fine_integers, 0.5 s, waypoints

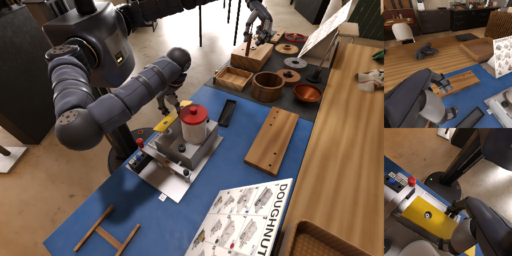R 403 -231 153, 28 -14 -95, -87 38 -31, 49, tips 15 14 124, 24 78 125, 6 78 125, -10 43 56, -22 42 51. L 675 40 318, -29 -50 -82, -87 50 0, 35, tips 15 -22 124, 23 -72 125, 6 -72 125, -10 -40 66, -22 -39 60. Base. Camera 579 -702 625, -15 65 -75, 98 17 -5
40275,-23102,15292,-16201,24769,-4113,4896,1541,1434,12418,2376,7835,12550,628,7824,12526,-1028,4261,5582,-2195,4221,5082,67532,4015,31799,12931,-22353,4044,3472,1510,-2186,12423,2344,-7155,12538,647,-7160,12515,-1017,-4033,6621,-2157,-3884,5972,0,0,0

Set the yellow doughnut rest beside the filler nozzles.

40257,-23181,12844,-16187,24763,-4108,3398,1638,3137,12135,2310,7027,12451,598,7009,12328,-1050,4291,5574,-2155,4219,5070,67501,3971,31830,12931,-22356,4045,3477,1495,-2192,12425,2335,-7097,12480,650,-7165,12512,-1027,-4003,6593,-2093,-3893,5906,-3,0,0
